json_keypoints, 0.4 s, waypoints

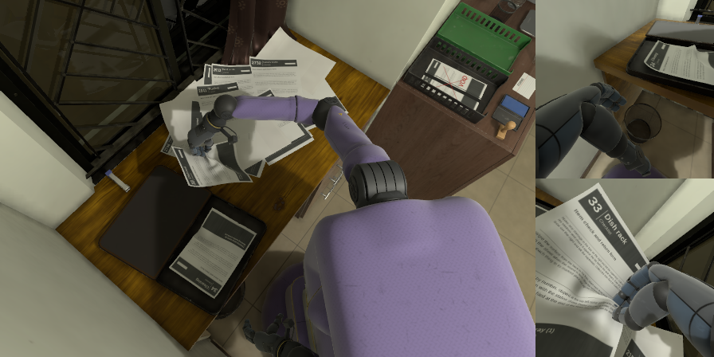R 452 -550 144, 0 0 -100, 98 21 0, 0, tips 16 25 106, 26 40 106, 7 40 106. L 309 -20 21, -15 -57 -81, -96 -10 25, 83, tips 17 11 104, 26 -92 107, 7 -92 107. Camera 364 -20 1124, -10 -39 -92, -99 13 6
{"right": {"points": [452.9, -550.4, 264.5, 442.5, -552.4, 144.5, 462.1, -548.2, 144.4], "thumb": [16.4, 25.1, 105.7], "index": [26.3, 39.8, 106.4], "middle": [7.2, 39.8, 106.4]}, "left": {"points": [327.4, 48.1, 117.8, 259.8, -25.8, 34.1, 358.5, -15.2, 8.0], "thumb": [16.8, 10.8, 104.2], "index": [26.3, -91.8, 106.6], "middle": [7.2, -91.8, 106.6]}}

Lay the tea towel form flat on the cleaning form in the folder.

{"right": {"points": [528.4, -429.6, 260.0, 520.5, -435.0, 139.9, 536.3, -422.5, 140.0], "thumb": [16.7, 31.0, 104.4], "index": [26.3, 36.6, 105.2], "middle": [7.2, 37.6, 105.0]}, "left": {"points": [327.4, 48.1, 117.7, 259.8, -25.8, 34.0, 358.4, -15.3, 8.0]}}
